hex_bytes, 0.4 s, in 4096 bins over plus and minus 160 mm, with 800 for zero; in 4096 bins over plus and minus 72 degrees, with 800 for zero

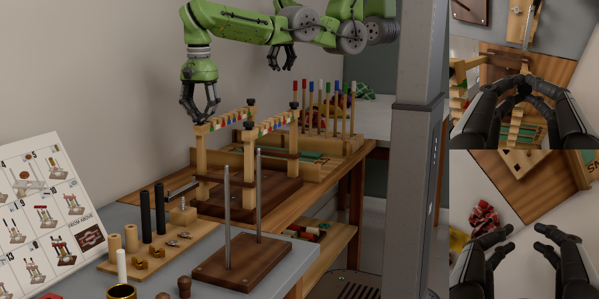R 234 264 2264, -3 100 -2, -90 -4 -44, 33, tips 18 -25 146, 18 25 147, -18 24 146, -18 -25 147. L -67 280 1356, 0 100 1, -94 0 34, 0, tips 19 7 145, 18 -6 145, -18 -5 145, -18 8 146. Base. Camera 1301, 0 26 96, 100 2 0

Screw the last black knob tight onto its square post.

800800800800800800BD38008008008008008008008008008008008008017FD80A80B805D17FFF7FB80F8058007D58088007D680980081F811800800800
